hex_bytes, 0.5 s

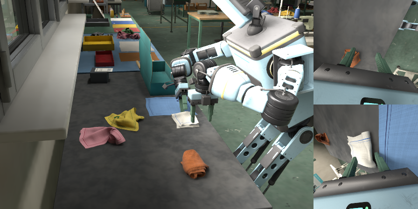R 150 667 1497, 10 75 -65, -13 66 74, 52. L 189 560 1165, 0 100 0, 98 0 20, 60. Base. Camera 710, 1 40 92, 100 -2 0

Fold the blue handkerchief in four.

83E73E6314747FA7FD74680080080080080080073F800800800
